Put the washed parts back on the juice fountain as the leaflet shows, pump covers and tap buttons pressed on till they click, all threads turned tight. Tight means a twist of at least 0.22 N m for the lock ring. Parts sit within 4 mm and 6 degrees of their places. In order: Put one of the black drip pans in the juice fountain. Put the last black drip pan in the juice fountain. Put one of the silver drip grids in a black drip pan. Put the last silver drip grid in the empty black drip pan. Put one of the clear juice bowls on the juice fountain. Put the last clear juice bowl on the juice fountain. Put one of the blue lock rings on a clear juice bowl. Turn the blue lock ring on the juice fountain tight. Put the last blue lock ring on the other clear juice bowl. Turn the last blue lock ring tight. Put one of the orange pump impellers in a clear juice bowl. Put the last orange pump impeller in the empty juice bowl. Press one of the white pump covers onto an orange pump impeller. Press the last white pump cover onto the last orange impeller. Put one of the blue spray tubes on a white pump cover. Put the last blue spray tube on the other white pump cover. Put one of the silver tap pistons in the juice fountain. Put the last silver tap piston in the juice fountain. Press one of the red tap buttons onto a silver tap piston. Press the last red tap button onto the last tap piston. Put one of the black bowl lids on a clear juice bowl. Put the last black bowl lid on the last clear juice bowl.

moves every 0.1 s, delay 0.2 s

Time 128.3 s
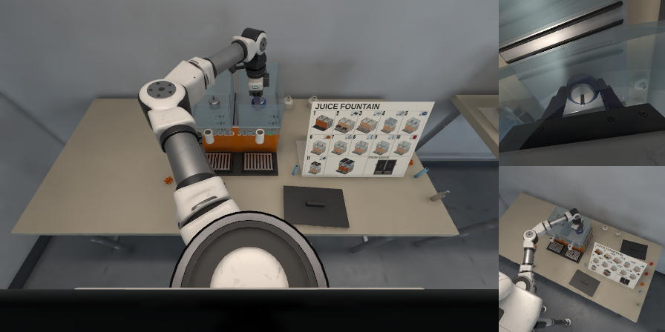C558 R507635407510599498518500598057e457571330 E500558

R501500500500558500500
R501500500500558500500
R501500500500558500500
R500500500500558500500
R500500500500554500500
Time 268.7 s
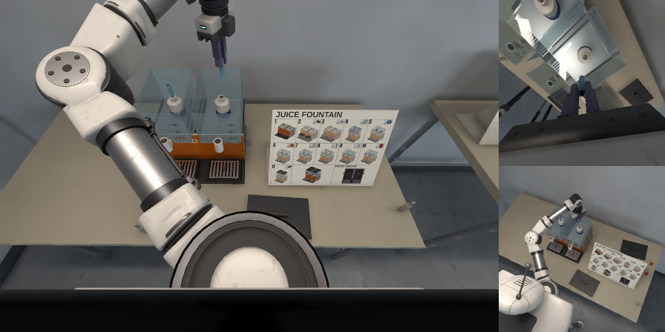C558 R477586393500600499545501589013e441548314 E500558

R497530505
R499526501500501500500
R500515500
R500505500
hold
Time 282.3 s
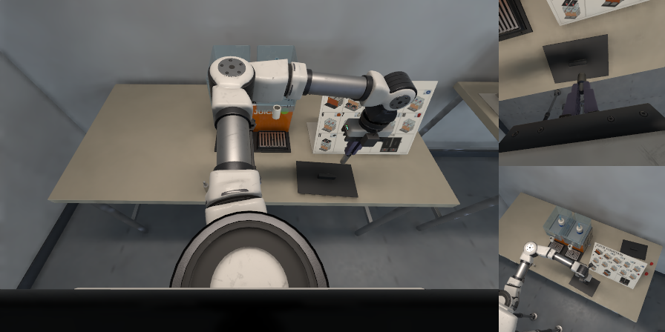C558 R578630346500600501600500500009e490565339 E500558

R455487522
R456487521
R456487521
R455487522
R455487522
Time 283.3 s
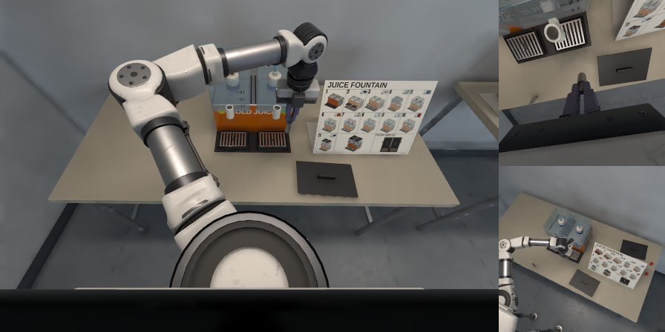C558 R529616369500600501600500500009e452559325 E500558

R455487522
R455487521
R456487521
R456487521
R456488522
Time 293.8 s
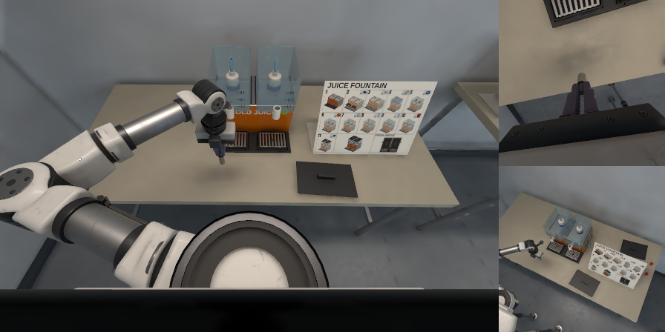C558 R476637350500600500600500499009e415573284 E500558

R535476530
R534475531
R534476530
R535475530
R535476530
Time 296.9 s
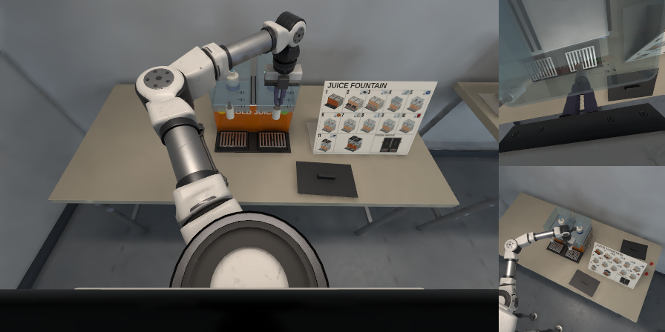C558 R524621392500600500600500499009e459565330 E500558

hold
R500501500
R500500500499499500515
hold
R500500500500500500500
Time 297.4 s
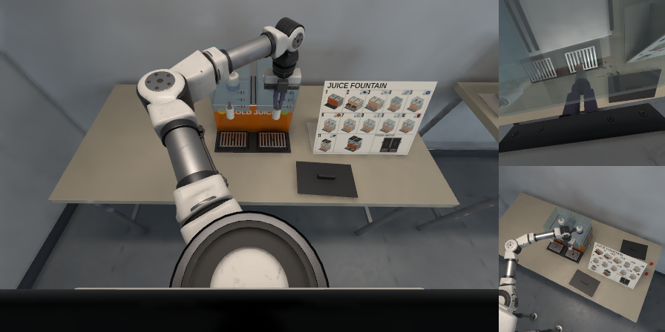C558 R524623392500600500600500499009e459566330 E500558

hold
hold
hold
R500489500
R501477499500500500520
R505467499
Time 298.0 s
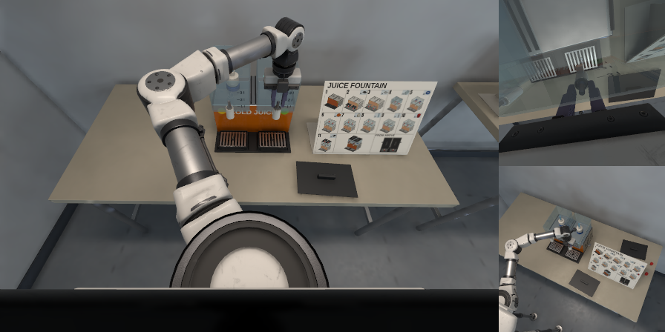C558 R524624392500600500600500500024e459566330 E500558

R511463497
R524468495
R534476493
R537480492
R535482492
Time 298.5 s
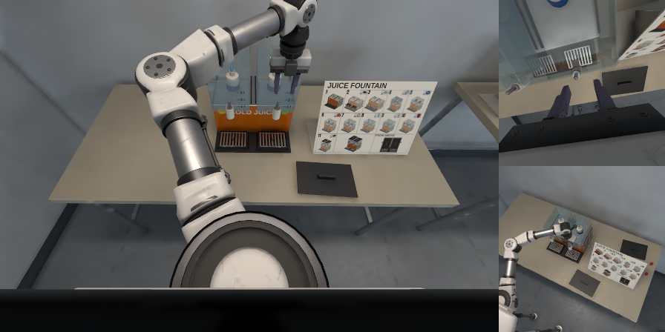C558 R530607391500600500600500500044e463558331 E500558

R528486494
R520491496
R511496498
hold
hold
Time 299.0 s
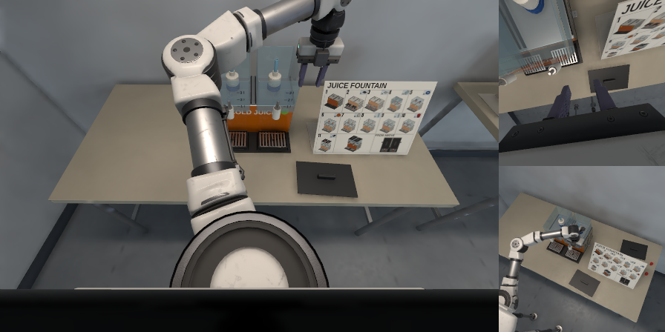C558 R546599388500600500600500500044e475553334 E500558

R499500500
hold
hold
B501499500
B503496500
B505492500
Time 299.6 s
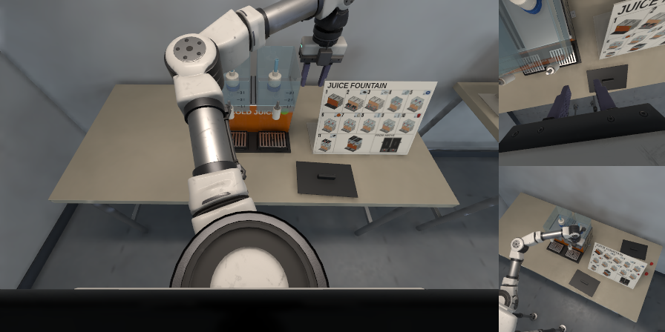C558 R547598387500600500600500500044e475553335 E500558

B508488500
B511484500
B513480500
B515477500
B518474500
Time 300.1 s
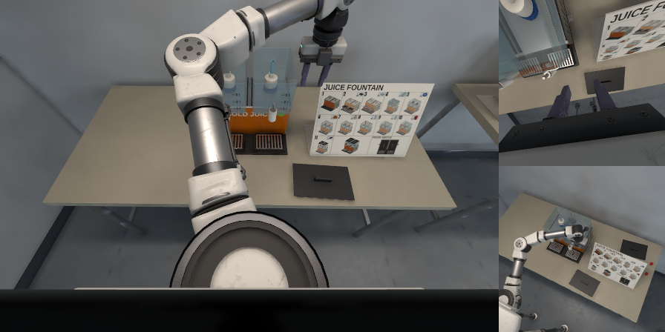C558 R547598387500600500600500500044e475553335 E500558

B520470499
B522467499
B523465500
B525463500
B526461500
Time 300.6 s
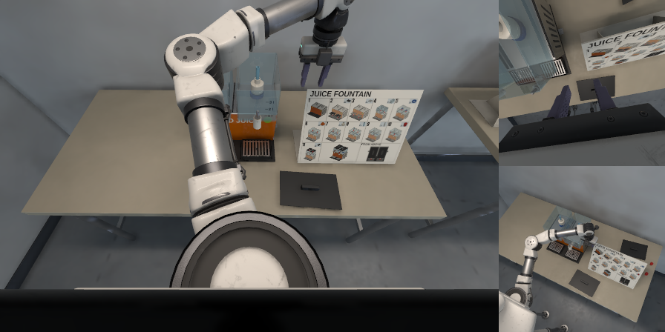C558 R547598387500600500600500500044e475553335 E500558

B528459500
B528457499
B529457499
B529457500
B529456500
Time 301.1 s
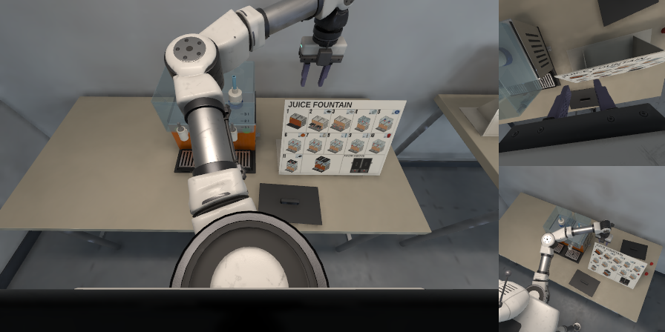C558 R547598387500600500600500500044e475553334 E500558

R500500500 B529456500
B529457499
B528459499
B527460500
B526461500
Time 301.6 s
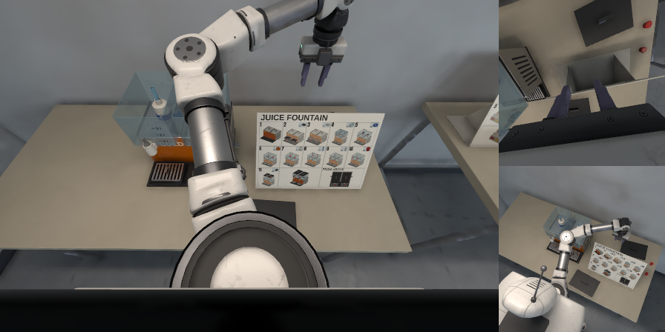C558 R547598387500600500600500500044e475553335 E500558

B524463500
B522466500
B521469500
B519472499
B517475499
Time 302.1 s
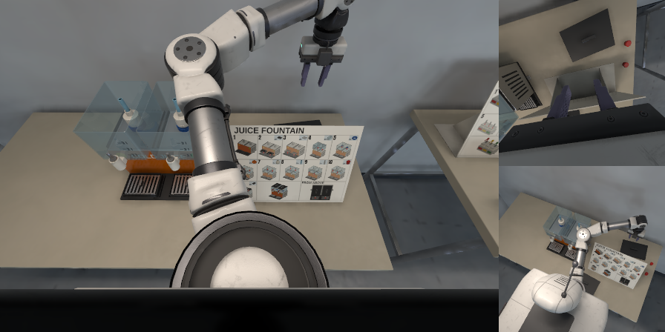C558 R547598387500600500600500500044e475553334 E500558

B514479500
B512482500
B510486500
B507490500
B504494500
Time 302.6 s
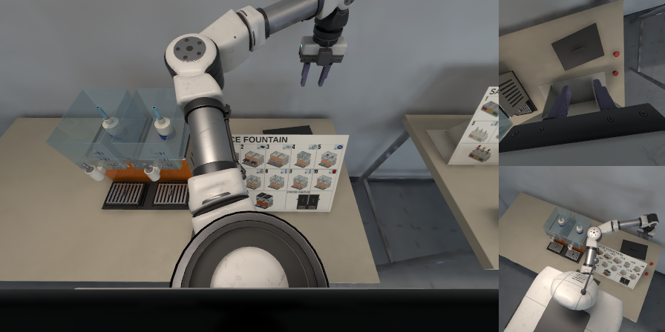C558 R547598387500600500600500500044e475553335 E500558

hold
hold
hold
hold
hold
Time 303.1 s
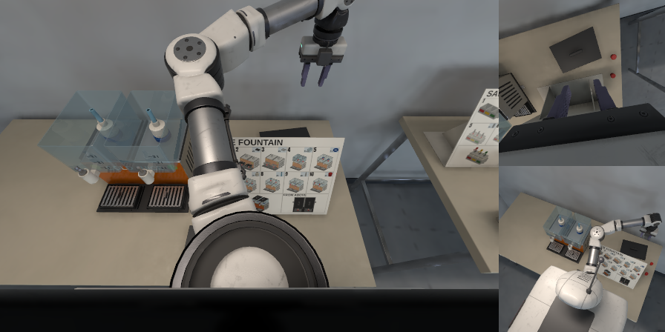C558 R547598387500600500600500500044e475553335 E500558

hold
Re500486496
Re502473493
Re504468491
R500500500e505470490
Re508471490
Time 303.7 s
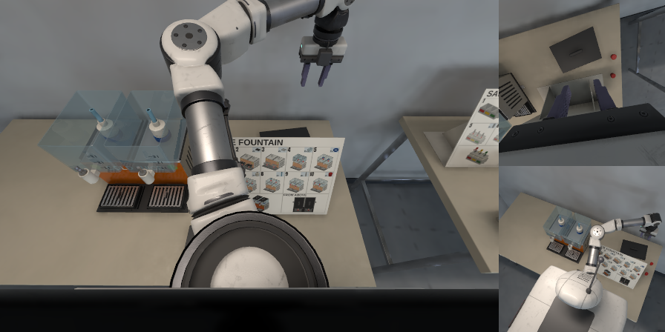C558 R547598387500600500600500500044e476547333 E500558

Re509473490
Re508480492
R500500499
hold
hold
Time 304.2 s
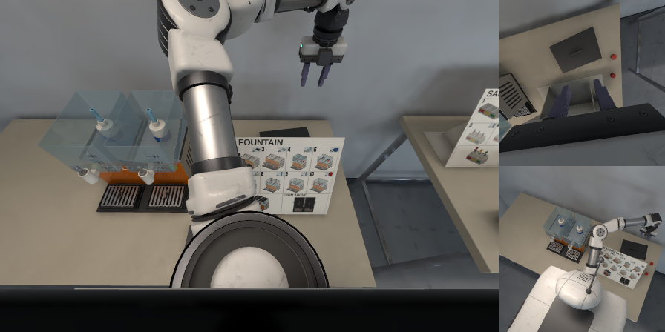C558 R547598388500600500600500500044e480532328 E500558

R510508498e502512507
R521517496e506526514
R531527494e511536518
R536531493e517536517
R538533492
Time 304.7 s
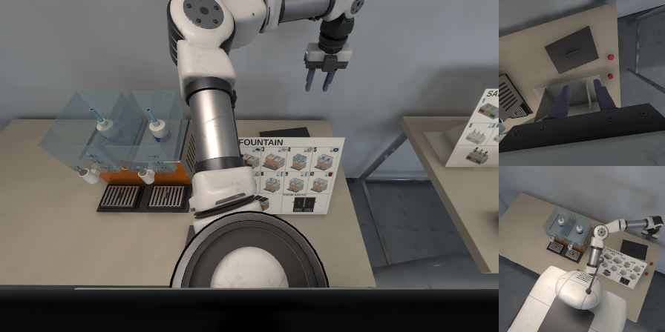C558 R553603386500600500600500500044e481537331 E500558

R539534491
R538535491
R536536492
R532539493
R528542494
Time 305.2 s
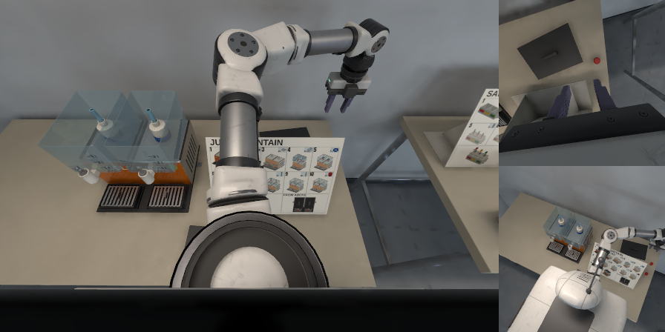C558 R574622382500600500600500500044e494552338 E500558

R521542495
R515541497
R510541498
R507541498
R503542500
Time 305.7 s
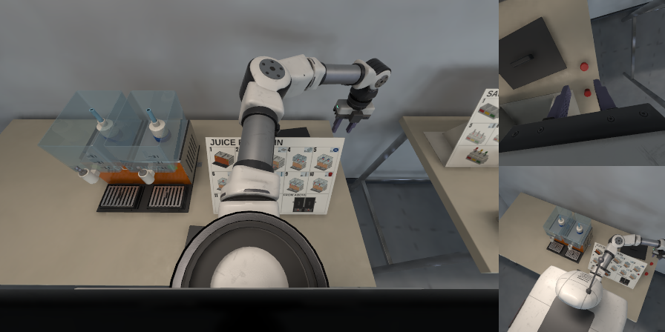C558 R586645379500600500600500500044e507565340 E500558

R501541500
R500535500501500500500
R500526500
R500514500
R500504500
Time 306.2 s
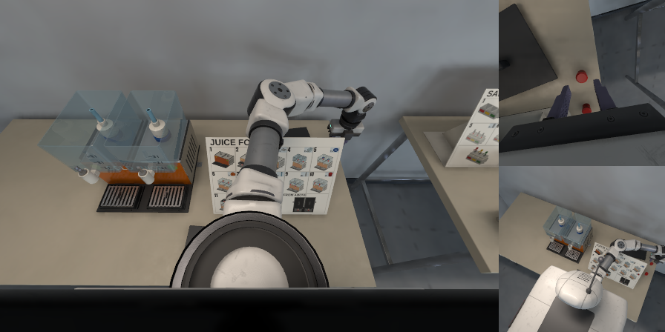C558 R587666378500600500600500499044e511577339 E500558

hold
hold
R500512500
R500523501
R500526500
R500522501
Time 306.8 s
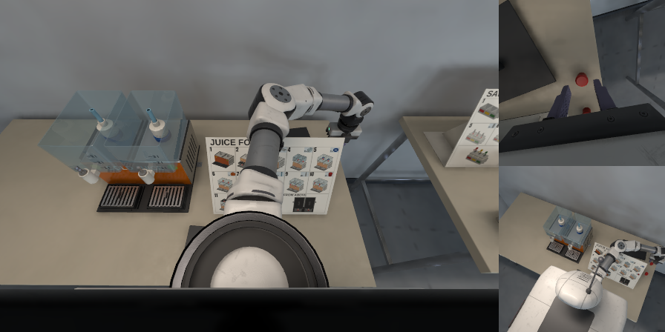C558 R587670379500600501600500500044e512581339 E500558

R499513500
hold
R500500500
R500500500500500500460
R501500500500500500460
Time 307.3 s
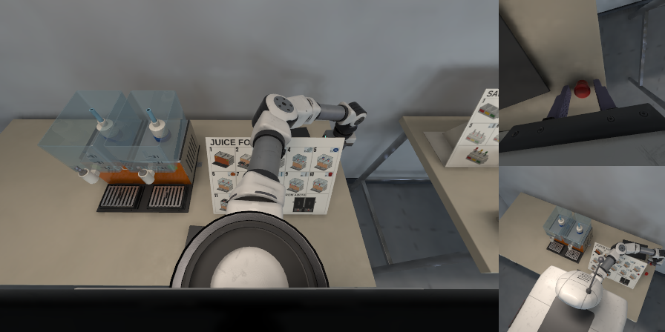C558 R587680379500600501600500499044e514586338 E500558

R501500500500500500460
hold
hold
R500500500500500500470
hold
hold
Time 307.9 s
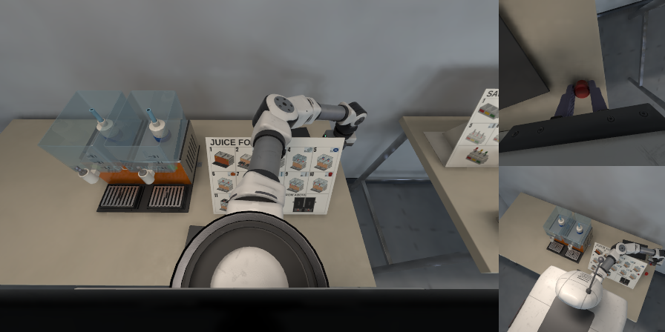C558 R587680379500600501600500499026e515586338 E500558

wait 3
R500486500
R500470500
R499457500
R499451500
R497447499
R492448499
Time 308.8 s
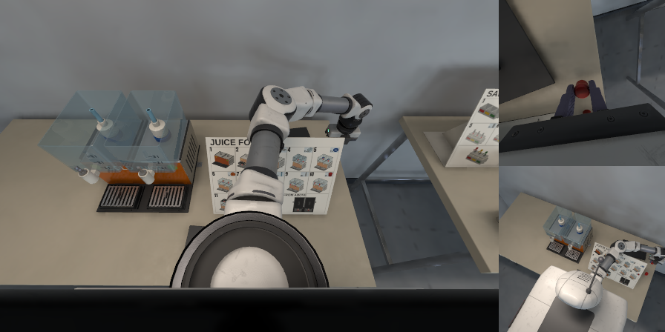C558 R587668379500600501600500500026e512579339 E500558

R485450498
R478453496
R469458494
R462464493e460472494
R457471492e457474491
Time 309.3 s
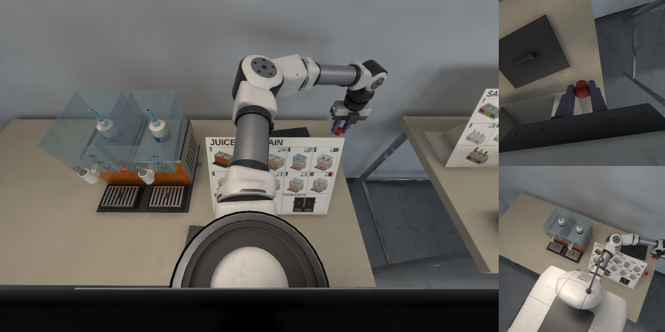C558 R581640378500600501600500500026e501563340 E500558

R454475491
R452478491
R452478491
R452478491
R452478491
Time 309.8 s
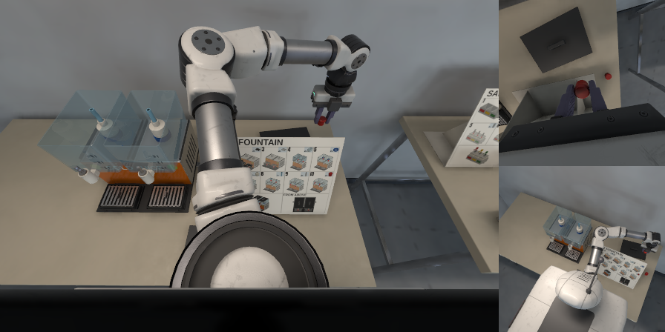C558 R558624373500600501600500500026e478549334 E500558

R452479491e456499479
R452478492e457503478
R452478492
R452478491
R452478491e465505473
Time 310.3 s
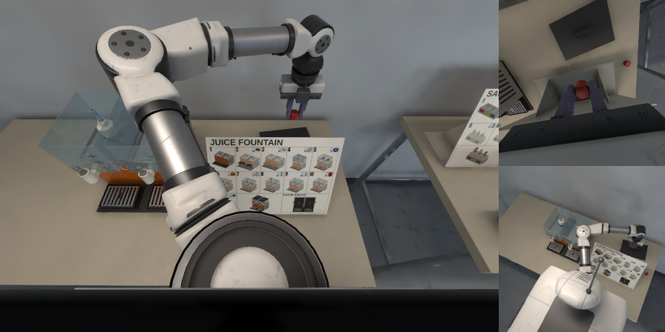C558 R531612368500600501600500500026e453545323 E500558

R452478492e466510473
R453479492
R456480491
R464484493
R474488496
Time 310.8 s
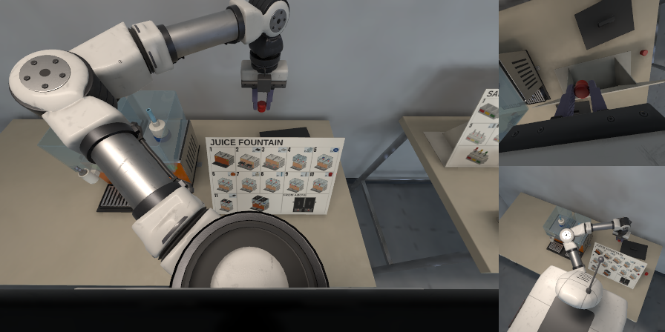C558 R505599363500600501600500500026e435545306 E500558

R487494498
R496498499
hold
hold
B499501500
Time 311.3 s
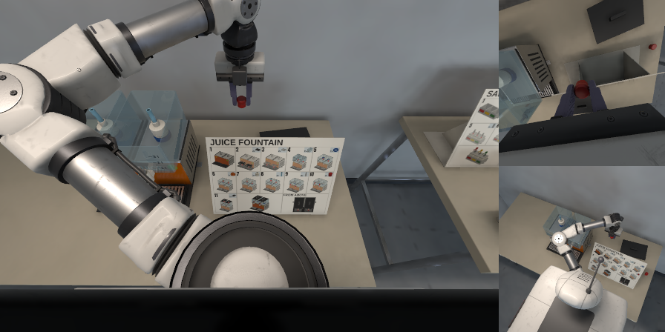C558 R493594361500600501600500500026e428544298 E500558

B498505500
B497510500
B495515500
B492520500
B490524500
B489528500
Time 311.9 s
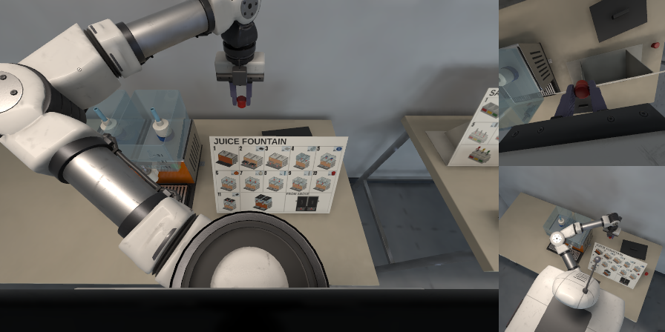C558 R493594361500600501600500500026e428544298 E500558

B488532500
B487535500
B486538500
R500500500 B485540500
B484541499
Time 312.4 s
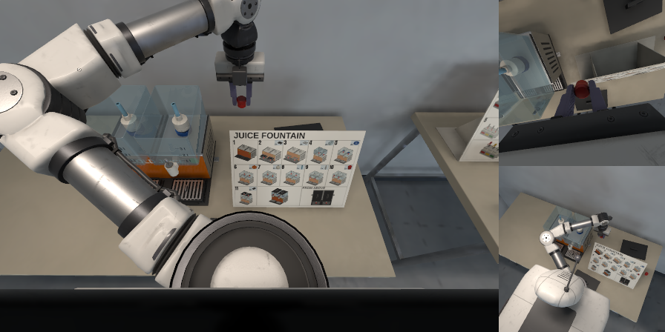C558 R493594361500600501600500500026e428544298 E500558

B484542499
B484542500
B484542500
B485541500
B485540500
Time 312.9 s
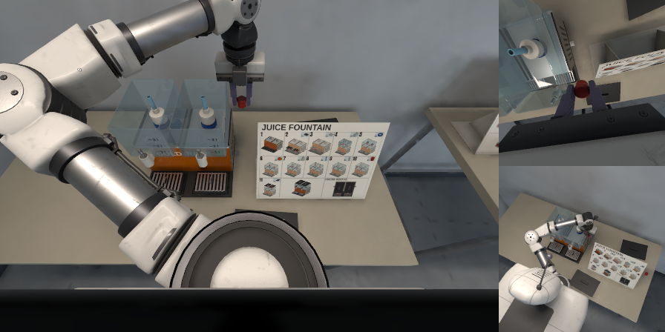C558 R493594361500600501600500500026e429544298 E500558

B486537500
B487534500
B488531500
B489528500
B491524500
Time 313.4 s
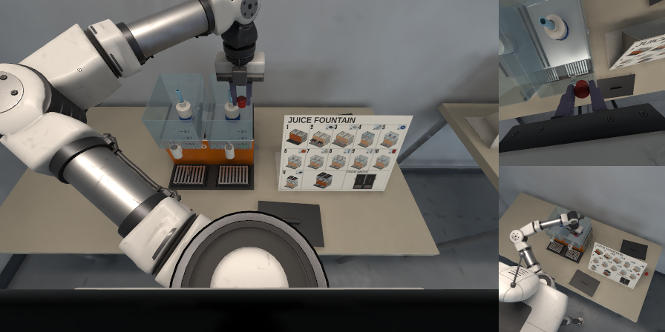C558 R493594361500600501600500500026e429544298 E500558

B493520500
B495515500
B496509500
B498504500
hold
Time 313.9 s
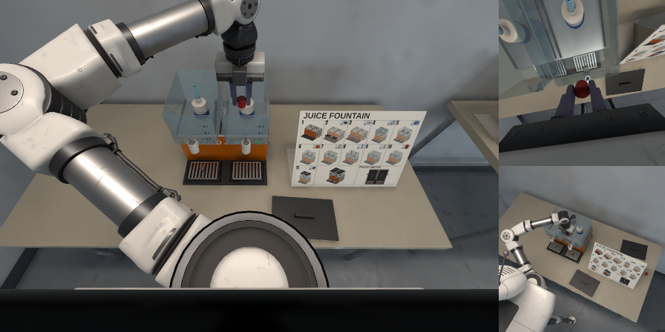C558 R493594361500600501600500500026e429544298 E500558

hold
hold
hold
R486500497
R471500494
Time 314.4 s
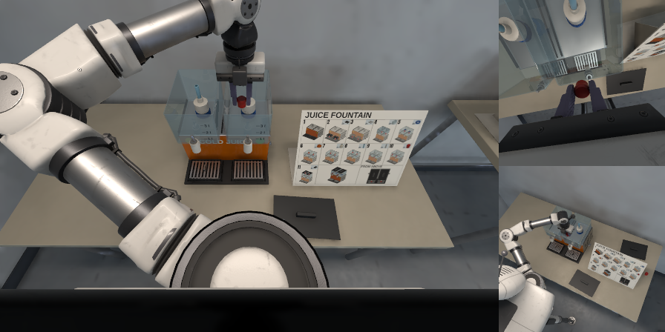C558 R493594361500600501600500500026e429544298 E500558

R458500492
R451500490
R448502489
R449505490
R456512492
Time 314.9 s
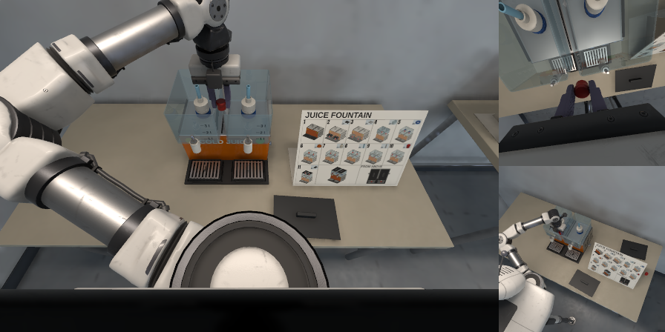C558 R476594358501600501600499500026e421547287 E500558

R465520493
R476526495
R486530497
R494529499
R498525500
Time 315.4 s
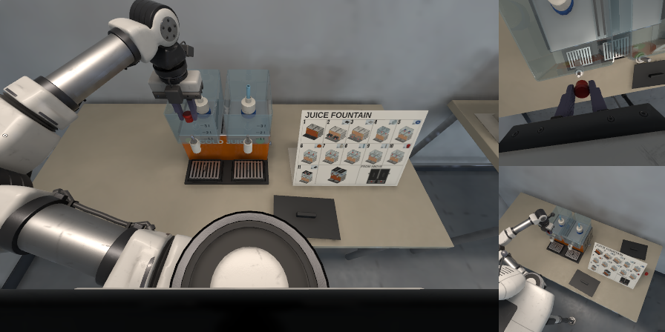C558 R455602353500600501600500500026e414555273 E500558

R499514500
hold
hold
R501500500
hold
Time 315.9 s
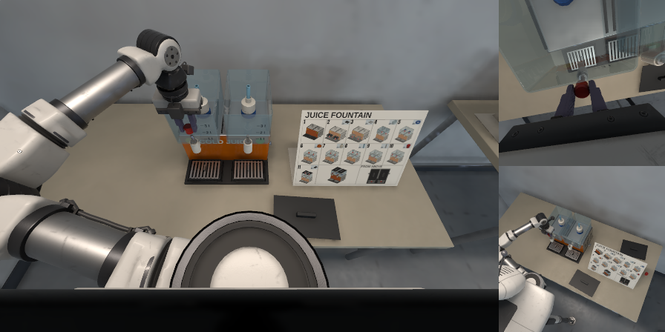C558 R453613353500600501600500500026e412560272 E500558

hold
R500506499
R501513499501500500500
R501513499
R500509500
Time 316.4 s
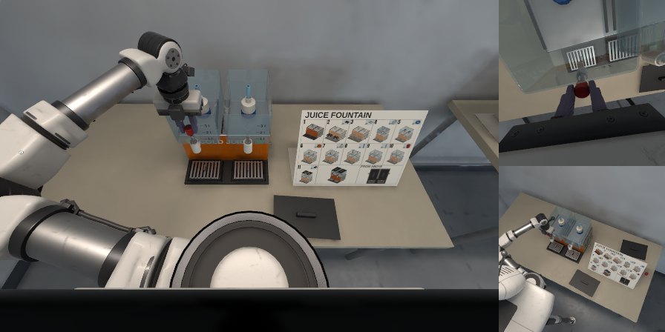C558 R453615352500600501600500500026e412560272 E500558

R500508500
R500509500
R500506500
hold
hold
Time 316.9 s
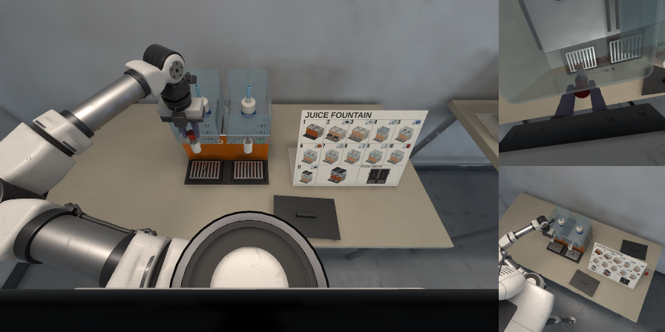C558 R453619352500600502600500500026e412563272 E500558

R500509500
R500515500
R500516500
R500514500
R500505500
R500496500
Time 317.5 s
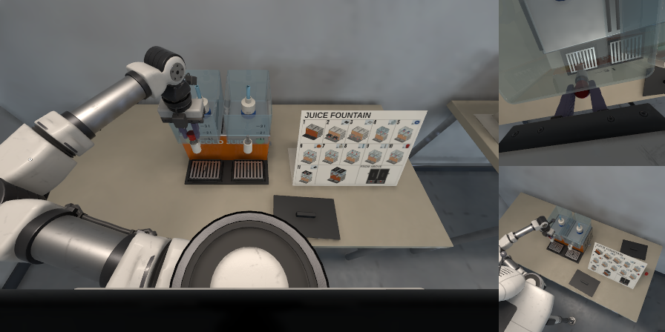C558 R453620353500600503600500500026e412564272 E500558

R500494500
hold
hold
hold
R500502500
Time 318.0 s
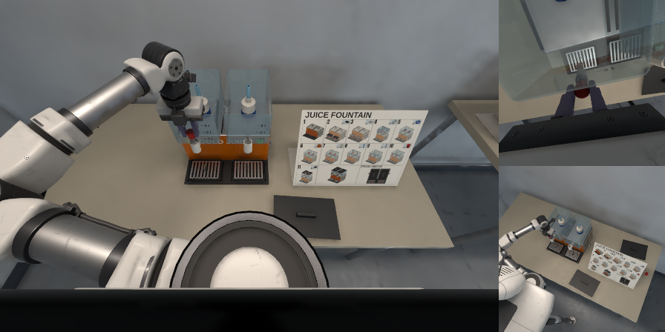C558 R453618353500600502600500500026e412563272 E500558

R500505499500499500516
hold
hold
hold
hold
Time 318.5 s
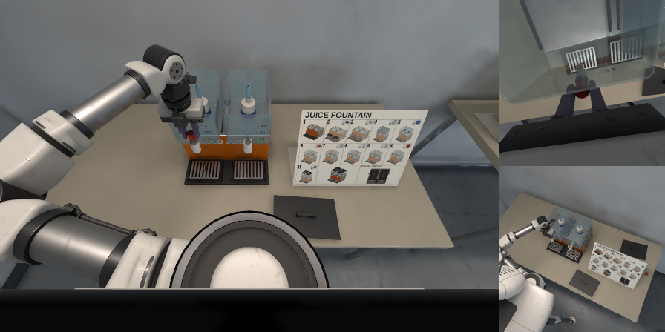C558 R453620352500600502600500500026e412563271 E500558

hold
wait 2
R500487501
R502474499
R513473493501499500500
R525479486503497500500
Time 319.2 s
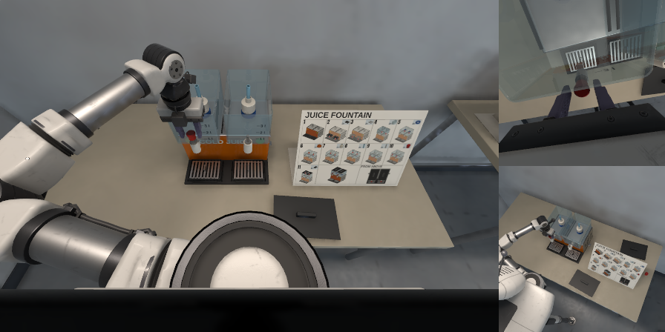C558 R453617352500600502600500500042e412562271 E500558

R535493481504495500500
R542506478505493500500
R545512477505493500500
R545512478505494500500
R546512481505493500500
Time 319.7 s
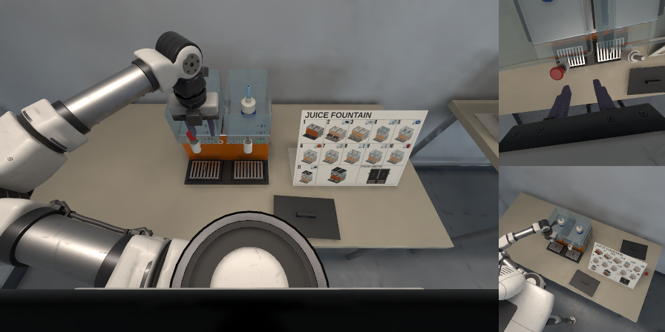C558 R468610345499600508600500508042e413557270 E500558

R549512486505493500500
R550513492506493501500
R550513498506493501500
R550512504505493501500
R550512509505493501500
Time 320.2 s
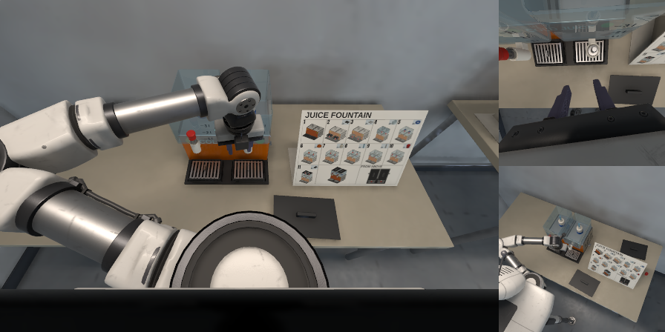C558 R494617336496598518598500521042e417554283 E500558

R549512514505493501500
R548511518505493501500
R546510519505494501500
R543510518505494501500
R534508514504495501500
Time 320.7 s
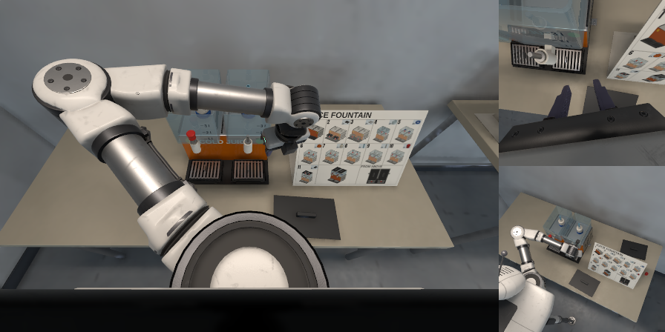C558 R522623342490596526594501533042e440550314 E500558

R525505509503497500500
R513503505502499500500
hold
hold
hold
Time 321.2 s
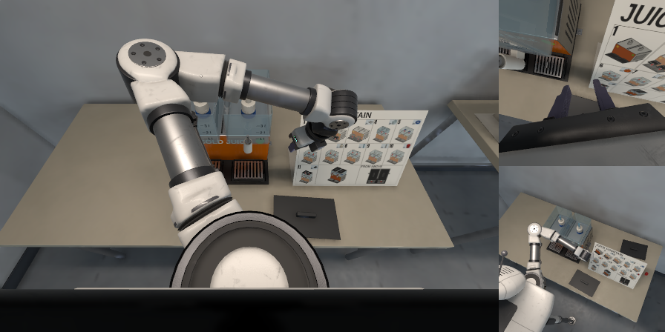C558 R538627348486594531591500540042e458551327 E500558

hold
B500497500
B499493500
B497489500
B496485500
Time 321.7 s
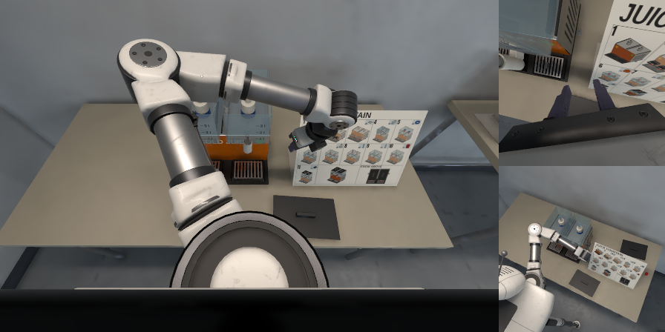C558 R538627348486594531592500540042e458551327 E500558

B495480500
B494476500
R501500500 B493472500
B493469500
B492466500
